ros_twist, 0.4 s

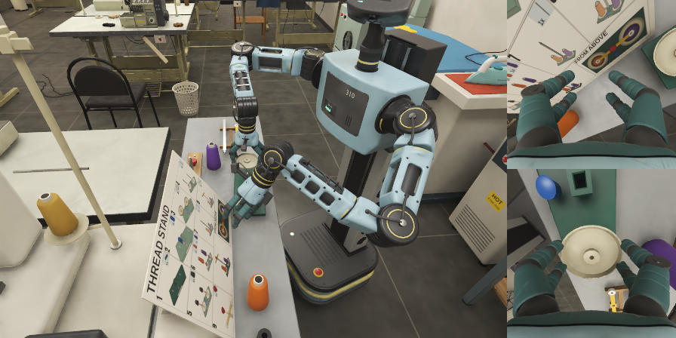R 390 -136 76, -1 -1 -100, 86 -51 0, 77, tips 18 -46 131, 19 48 131, -19 47 131, -19 -47 131. L 543 142 131, 47 -9 -88, -79 -49 -37, 46, tips 19 31 131, 19 -31 131, -19 -31 131, -19 31 131. Base. Camera 725 631 754, -32 -68 -66, -91 42 1

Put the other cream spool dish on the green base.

right_twist: {linear: {x: 0.003, y: 0.010, z: -0.036}, angular: {x: 0.01, y: -0.01, z: 0.03}}
right_gripper: {position: 0.063}
right_thumb: {thumb_x: 0.000, thumb_y: 0.000, thumb_z: 0.000}
right_index: {index_x: 0.000, index_y: 0.000, index_z: 0.000}
right_middle: {middle_x: 0.000, middle_y: 0.000, middle_z: 0.000}
right_ring: {ring_x: 0.000, ring_y: 0.000, ring_z: 0.000}
left_twist: {linear: {x: 0.000, y: 0.000, z: 0.000}, angular: {x: 0.00, y: 0.00, z: 0.00}}
left_gripper: {position: 0.046}
left_thumb: {thumb_x: 0.000, thumb_y: 0.000, thumb_z: 0.000}
left_index: {index_x: 0.000, index_y: 0.000, index_z: 0.000}
left_middle: {middle_x: 0.000, middle_y: 0.000, middle_z: 0.000}
left_ring: {ring_x: 0.000, ring_y: 0.000, ring_z: 0.000}
cmd_vel: {linear: {x: 0.000, y: 0.000}, angular: {z: 0.000}}
